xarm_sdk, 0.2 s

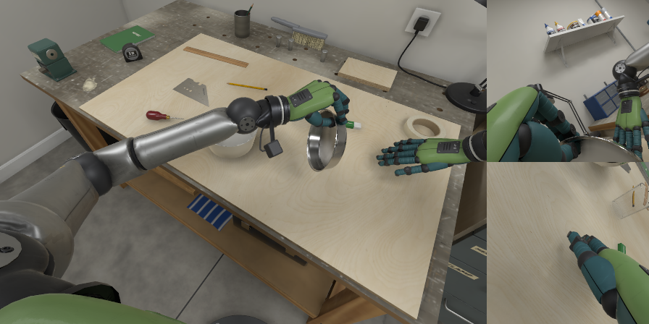R 655 -238 894, 15 -13 -98, 7 99 -12, 28, tips 55 104 74, 27 143 97, 4 152 104, -17 145 98, -40 122 85. L 582 2 1069, 46 -66 -59, -38 46 -80, 0, tips 14 -32 124, 21 -42 123, 5 -44 124, -13 -46 122, -28 -49 109. Camera 118 31 1444, 55 25 -79, 41 -91 0
right.set_servo_cartesian([654.6, -238.3, 894.0, -172.8, 9.3, 177.1])
right.set_gripper_position(251)
right.move_thumb(55.1, 104.2, 74.1)
right.move_index(27.1, 143.3, 96.8)
right.move_middle(4.4, 151.7, 104.5)
right.move_ring(-17.2, 145.0, 97.7)
right.move_little(-39.8, 122.4, 85.1)
left.set_servo_cartesian([581.6, 2.0, 1068.7, -126.4, -2.4, -143.7])
left.set_gripper_position(0)
left.move_thumb(14.0, -31.8, 123.5)
left.move_index(20.6, -42.2, 122.6)
left.move_middle(4.6, -44.1, 123.7)
left.move_ring(-12.7, -46.5, 121.9)
left.move_little(-27.5, -48.7, 109.4)

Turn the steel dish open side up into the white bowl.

right.set_servo_cartesian([660.5, -245.6, 915.8, -172.8, 9.3, 177.0])
right.set_gripper_position(248)
right.move_thumb(55.2, 104.2, 74.0)
right.move_index(27.0, 143.2, 97.0)
right.move_middle(4.3, 154.2, 100.8)
right.move_ring(-17.2, 145.1, 97.6)
right.move_little(-40.1, 122.7, 85.1)
left.set_servo_cartesian([590.4, 34.5, 1082.2, -134.3, -3.3, -140.3])
left.move_thumb(19.3, -63.0, 110.2)
left.move_index(18.2, -28.0, 114.9)
left.move_middle(4.9, -37.8, 120.0)
left.move_ring(-12.7, -46.4, 122.0)
left.move_little(-27.0, -49.1, 109.4)
